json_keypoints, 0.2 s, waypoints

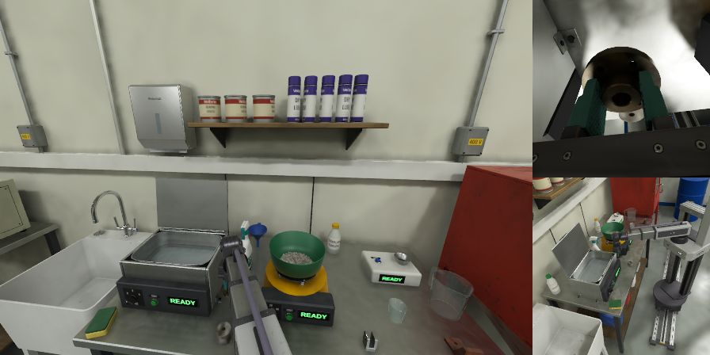R 587 -248 116, 0 0 -100, -77 -64 0, 37. Base. Camera 23 105 757, 69 -66 -28, -69 -72 0
{"arm": {"points": [587.2, -248.0, 235.5, 608.7, -229.6, 115.4, 564.6, -265.9, 115.6]}, "base": [0.0, 0.0, 0.000]}

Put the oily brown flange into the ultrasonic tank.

{"arm": {"points": [587.6, -248.3, 263.2, 602.6, -235.2, 143.2, 571.5, -260.8, 143.3]}}
